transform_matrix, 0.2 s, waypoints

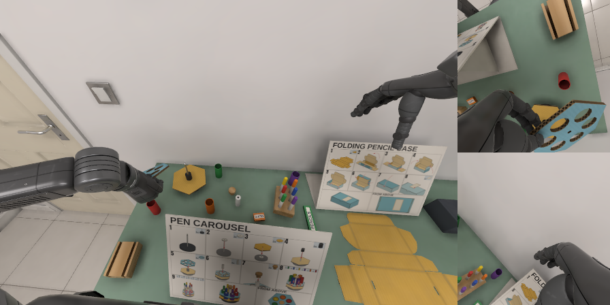R 404 -300 459, 0 0 -100, 97 26 0, 96, tips 15 -12 123, 21 106 124, 4 106 125, -13 107 122, -28 104 102. L 355 288 246, 83 20 -52, 43 36 83, 2, tips 15 -39 125, 23 -56 125, 5 -55 126, -10 -43 56, -22 -41 51. Base. Head 5 46. Camera 71 7 689, 69 6 -72, 9 -100 0
right matrix: -0.260 0.966 0.000 0.404 0.966 0.260 -0.004 -0.300 -0.004 -0.001 -1.000 0.459; gripper: 0.096; thumb: 0.015 -0.012 0.123; index: 0.021 0.106 0.124; middle: 0.004 0.106 0.125; ring: -0.013 0.107 0.122; little: -0.028 0.104 0.102
left matrix: -0.356 0.433 0.828 0.355 0.910 0.363 0.201 0.288 -0.213 0.825 -0.523 0.246; gripper: 0.002; thumb: 0.015 -0.039 0.125; index: 0.023 -0.056 0.125; middle: 0.005 -0.055 0.126; ring: -0.010 -0.043 0.056; little: -0.022 -0.041 0.051
base: 0.000 0.000 0.000
head: 0.088 0.803

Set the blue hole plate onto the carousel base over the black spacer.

left matrix: -0.109 0.321 0.941 0.385 0.979 0.201 0.045 0.265 -0.174 0.926 -0.336 0.228; gripper: 0.000; thumb: 0.016 -0.057 0.118; index: 0.022 -0.048 0.123; middle: 0.005 -0.046 0.122; little: -0.021 -0.041 0.051
head: 0.088 0.802
